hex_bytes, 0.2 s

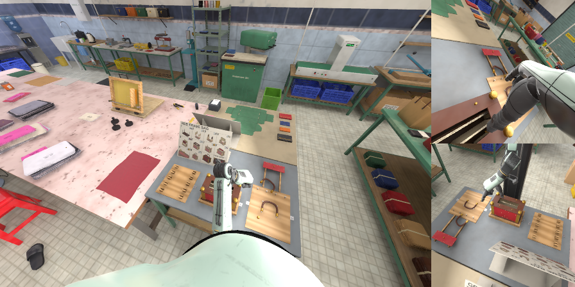R 143 762 411, 0 100 0, 95 0 33, 82, tips 19 -13 147, 20 125 148, 7 53 90, -14 48 80. Base. Head 23 46. Camera 940, 0 72 70, 100 0 0

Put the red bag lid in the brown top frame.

800800800800800800492800800800800800800800800800800800800A42800804800800
